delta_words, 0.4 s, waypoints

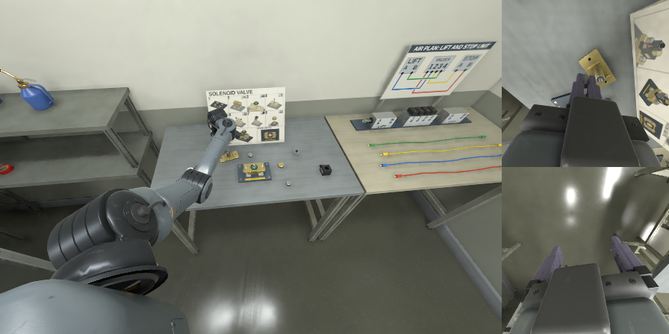R 341 637 -423, 0 100 0, 41 0 -91, 94. L -144 716 672, 0 100 0, 45 0 89, 11. Base. Head 66 52. Camera 799, 0 78 62, 100 0 0

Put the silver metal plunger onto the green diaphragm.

R tipaway 0 L right 118 up 13 near 52 tipaway 0 close 10
